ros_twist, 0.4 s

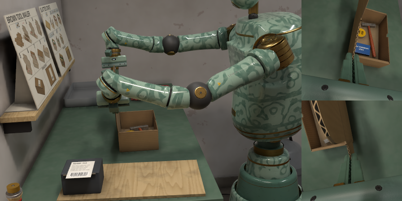R 640 -188 212, -3 24 -97, 100 2 -2, 2. L 638 154 193, -1 -74 -67, -100 -1 2, 2. Base. Camera 570 1604 641, -4 -96 -28, -100 6 -5

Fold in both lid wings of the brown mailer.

right_twist: {linear: {x: -0.021, y: 0.004, z: 0.000}, angular: {x: 0.00, y: -0.03, z: -0.51}}
right_gripper: {position: 0.003}
left_twist: {linear: {x: -0.035, y: -0.007, z: 0.000}, angular: {x: 0.01, y: -0.03, z: 0.51}}
left_gripper: {position: 0.003}
cmd_vel: {linear: {x: 0.000, y: 0.000}, angular: {z: 0.000}}
